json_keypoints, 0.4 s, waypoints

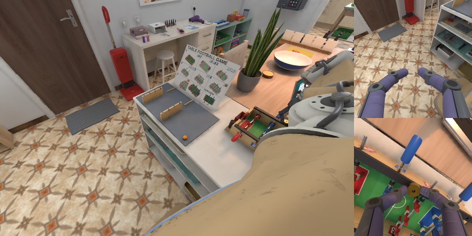R 74 -797 100, -1 0 -100, -85 -53 0, 19, tips 0 -17 146, 0 19 146. L 406 381 216, 63 -44 -64, -57 -82 0, 17, tips 0 17 146, 0 -17 146. Base. Head -40 48. Camera 77 -52 653, 51 -43 -74, -64 -77 0
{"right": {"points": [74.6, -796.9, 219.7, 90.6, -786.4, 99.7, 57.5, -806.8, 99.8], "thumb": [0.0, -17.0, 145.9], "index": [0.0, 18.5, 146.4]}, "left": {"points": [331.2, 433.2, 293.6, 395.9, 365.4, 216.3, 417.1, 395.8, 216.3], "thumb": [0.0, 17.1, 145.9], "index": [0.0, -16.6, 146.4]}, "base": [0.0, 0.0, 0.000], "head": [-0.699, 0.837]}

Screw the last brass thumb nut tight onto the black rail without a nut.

{"right": {"points": [73.8, -797.4, 219.9, 85.2, -799.1, 99.9, 61.7, -793.8, 100.0], "thumb": [0.0, -6.1, 142.2], "index": [0.0, 2.6, 140.8]}, "left": {"points": [331.4, 433.5, 293.3, 396.0, 365.5, 216.1, 417.4, 396.2, 216.1], "thumb": [0.0, 17.3, 145.9], "index": [0.0, -16.8, 146.5]}, "base": [-0.1, 0.0, 0.000]}
